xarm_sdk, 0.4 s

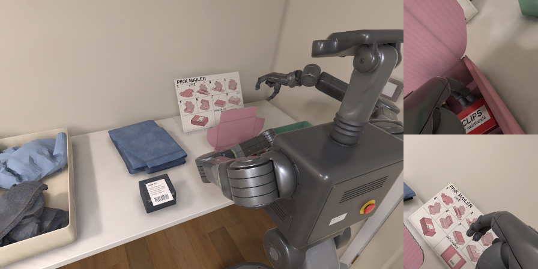R 560 -212 314, 38 18 -91, 82 38 42, 60, tips 15 9 124, 24 84 125, 7 84 125, -10 40 66, -21 39 60. L 450 -132 18, 0 0 -100, -100 5 0, 62, tips 15 -8 125, 24 -85 125, 7 -85 125, -10 -41 64, -22 -40 57. Base. Camera -288 495 791, 75 -35 -57, -39 -92 5
right.set_servo_cartesian([559.6, -212.0, 313.5, 155.0, 0.0, 115.1])
right.set_gripper_position(527)
right.move_thumb(15.3, 9.5, 124.4)
right.move_index(23.5, 84.0, 125.3)
right.move_middle(6.8, 84.1, 125.1)
right.move_ring(-9.6, 39.8, 65.9)
right.move_little(-21.2, 38.7, 59.8)
left.set_servo_cartesian([450.1, -131.7, 18.5, -179.9, -0.2, -93.0])
left.set_gripper_position(547)
left.move_thumb(15.0, -8.3, 124.6)
left.move_index(23.6, -85.1, 125.4)
left.move_middle(6.7, -85.1, 125.2)
left.move_ring(-9.8, -41.1, 63.8)
left.move_little(-21.9, -39.5, 57.3)
base.move(0.0, 0.0, 0.0)

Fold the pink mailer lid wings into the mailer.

right.set_servo_cartesian([559.7, -211.7, 313.5, 155.0, 0.1, 115.1])
right.set_gripper_position(526)
right.move_thumb(15.3, 9.8, 124.4)
right.move_index(23.6, 84.5, 125.4)
right.move_little(-21.0, 38.6, 59.8)
left.set_servo_cartesian([447.4, -131.7, 48.7, -179.9, -0.1, -93.0])
left.move_thumb(15.0, -8.6, 124.6)
left.move_index(23.6, -85.3, 125.4)
left.move_middle(6.6, -85.3, 125.3)
left.move_ring(-9.8, -40.2, 65.9)
left.move_little(-21.1, -39.5, 58.9)
base.move(0.1, 0.2, 0.0)
